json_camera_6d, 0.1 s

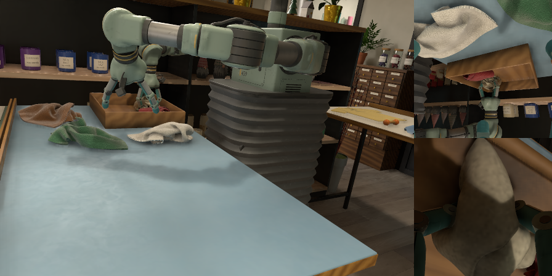R -261 -134 1393, -10 95 28, 44 30 -85, 35, tips 0 -27 147, 22 12 147, -20 12 146. L -213 -122 922, -7 55 83, -90 33 -30, 142, tips 0 82 147, 71 -41 147, -71 -41 147. Base. Camera 320, 10 -95 -28
{"right": {"position": [-0.261, -0.134, 1.393], "rotation": [0.893, -0.038, 0.449, 0.439, 0.299, -0.847], "gripper": 0.035, "thumb": [0.000, -0.027, 0.147], "index": [0.022, 0.012, 0.147], "middle": [-0.020, 0.012, 0.146]}, "left": {"position": [-0.213, -0.122, 0.922], "rotation": [0.439, 0.767, -0.468, -0.896, 0.331, -0.298], "gripper": 0.142, "thumb": [0.000, 0.082, 0.147], "index": [0.071, -0.041, 0.147], "middle": [-0.071, -0.041, 0.147]}, "base": [0.000, 0.000, 0.000]}

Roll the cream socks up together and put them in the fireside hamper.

{"right": {"position": [-0.261, -0.134, 1.393], "rotation": [0.893, -0.038, 0.449, 0.439, 0.299, -0.847], "gripper": 0.047, "thumb": [0.000, -0.038, 0.147], "index": [0.031, 0.018, 0.147], "middle": [-0.030, 0.017, 0.148]}, "left": {"position": [-0.213, -0.122, 0.923], "rotation": [0.438, 0.768, -0.467, -0.896, 0.330, -0.298], "gripper": 0.142, "thumb": [0.000, 0.082, 0.147], "index": [0.071, -0.041, 0.147], "middle": [-0.071, -0.041, 0.147]}, "base": [0.000, 0.000, 0.000]}
